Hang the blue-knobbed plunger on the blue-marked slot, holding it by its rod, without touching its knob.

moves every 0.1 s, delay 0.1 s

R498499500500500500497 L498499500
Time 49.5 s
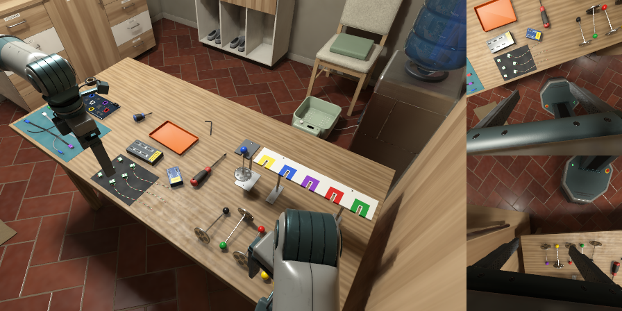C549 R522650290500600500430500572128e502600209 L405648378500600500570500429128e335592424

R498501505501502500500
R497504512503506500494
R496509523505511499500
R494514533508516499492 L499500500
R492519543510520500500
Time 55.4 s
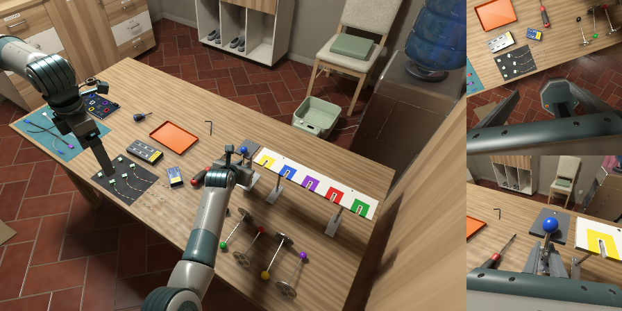C549 R509698417529560574593500463020e466660284 L405648378500600500570500429128e335592424

R500498498500500500480
hold
hold
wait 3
R498496497
R497494495
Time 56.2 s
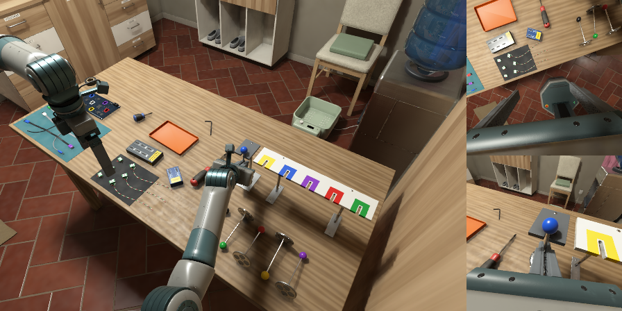C549 R510698417529560574593500463004e467659284 L405648378500600500570500429128e335592424

R494494491
R491495486
R489497480
R489498475e506510477
R500499468
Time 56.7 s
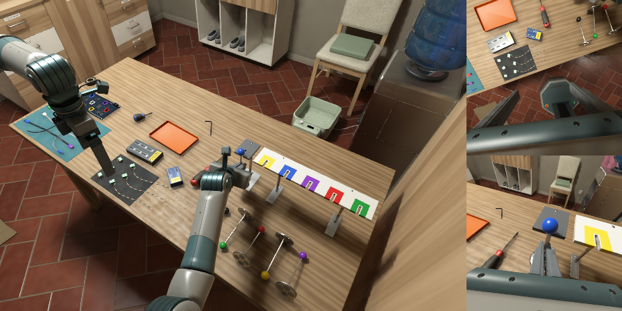C549 R507697412530560574593500463004e467662280 L405648378500600500570500429128e335592424

R515499463
R532500461
R545499462
R553499462
R555498463
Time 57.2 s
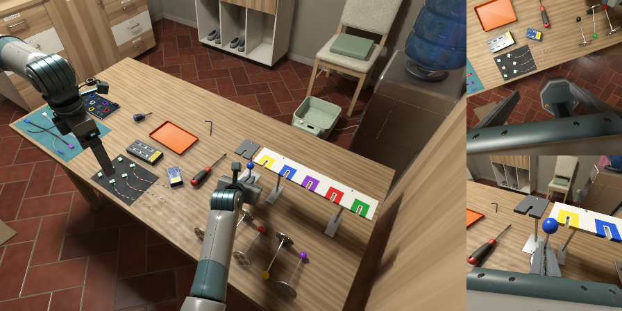C549 R516697397530560574593500463004e474663266 L405648378500600500570500429128e335592424

R553498468
R548497477
R537498490
R526498500
R513499505
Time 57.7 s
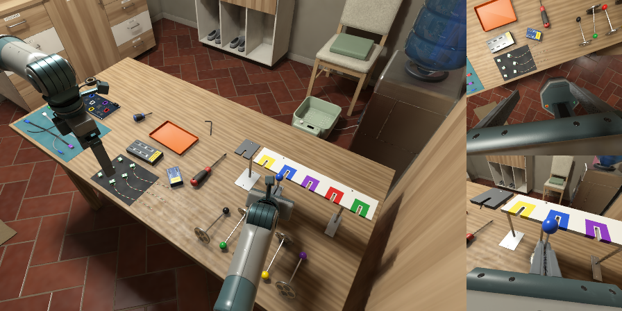C549 R537697387529560574593501463004e482657259 L405648378500600500570500429128e335592424

hold
hold
hold
hold
hold
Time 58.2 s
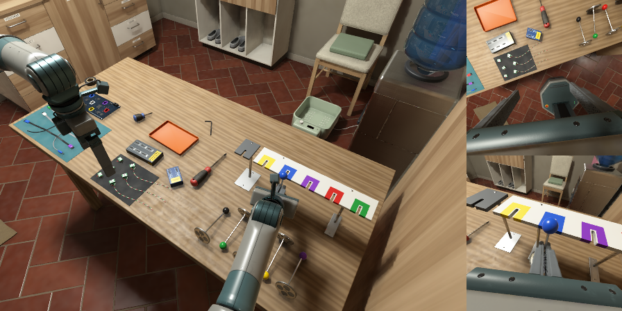C549 R539697389529560574593500463004e482655262 L405648378500600500570500429128e335592424

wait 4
R500499503
R503500507
R505499510
R506499511
R506498511
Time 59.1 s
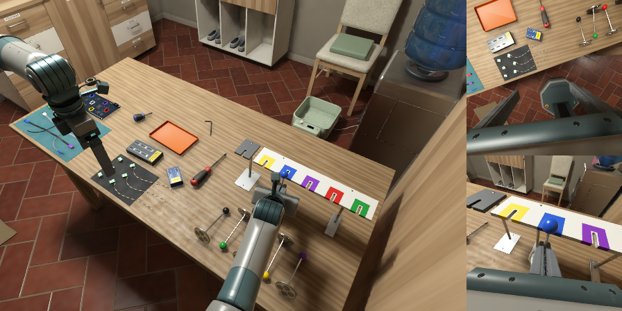C549 R541697390529560574593501463004e482654264 L405648378500600500570500429128e335592424

R506498509
R505499507
R503500506
R501501503
R500503501
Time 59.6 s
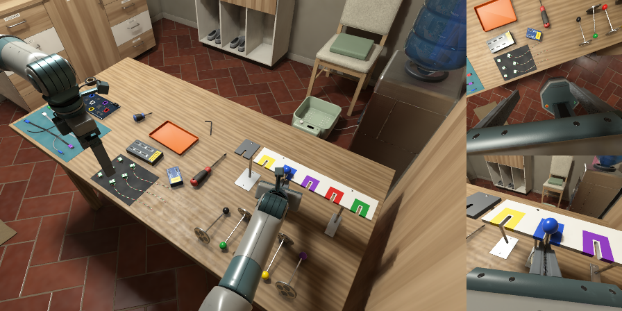C549 R543698395529560574593501463004e481651270 L405648378500600500570500429128e335592424

hold
hold
hold
R499500499500500500526
hold
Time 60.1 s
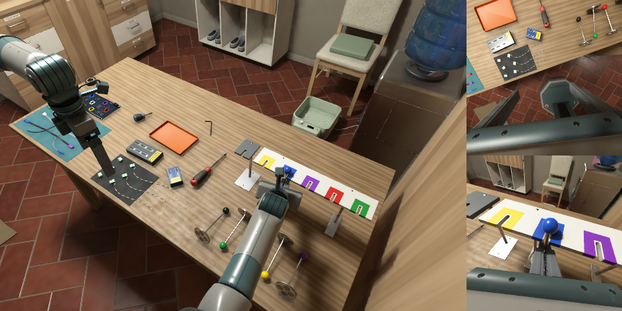C549 R544698395529560574593501463004e481651271 L405648378500600500570500429128e335592424

hold
R498498499
R498498498
R496498493
R495497488
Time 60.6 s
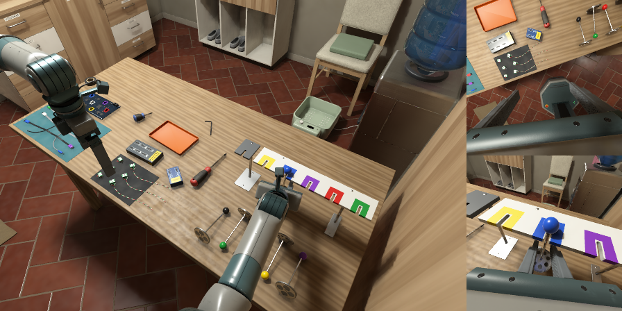C549 R543699395529560574593501463030e481651271 L405648378500600500570500429128e335592424

R491495479
R489492472500500499537
R485489465
R484485461500500500540
R484483461500500500540
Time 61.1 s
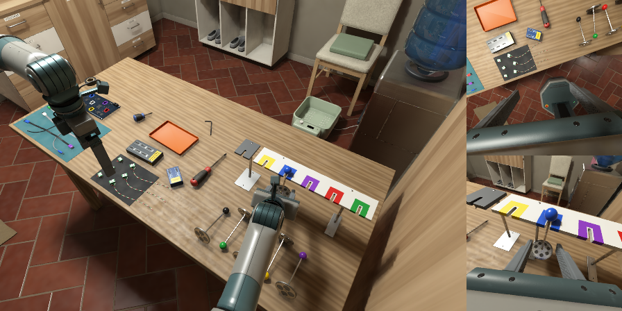C549 R540696385530560574593500462070e482655260 L405648378500600500570500429128e335592424

R485482464500500501540
R488484472500499500529
R491487480
R494492488
hold
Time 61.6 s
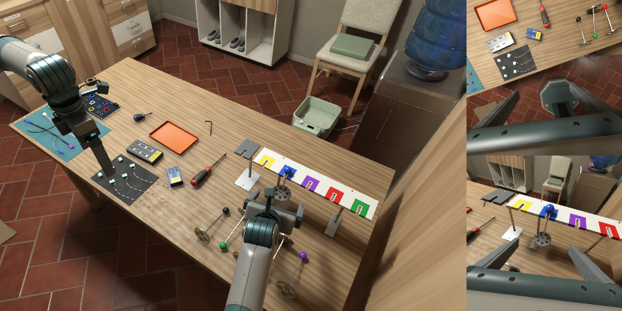C549 R535690373530560574593499463128e485657244 L405648378500600500570500429128e335592424

hold
hold
R499499500
hold
hold
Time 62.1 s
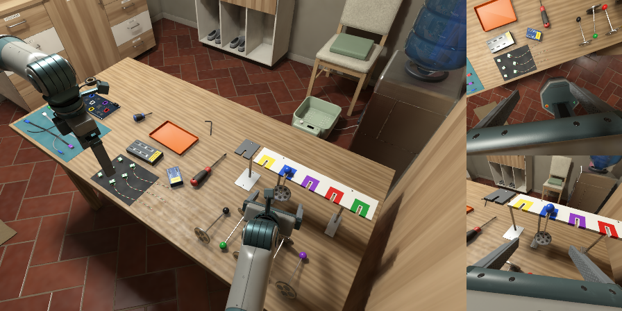C549 R534690372530560574593500463128e485657242 L405648378500600500570500429128e335592424

hold
hold
hold
hold
hold
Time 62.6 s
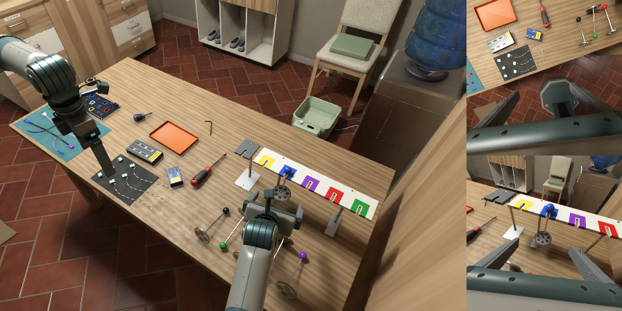C549 R534690372530560574593500463128e485657242 L405648378500600500570500429128e335592424

done
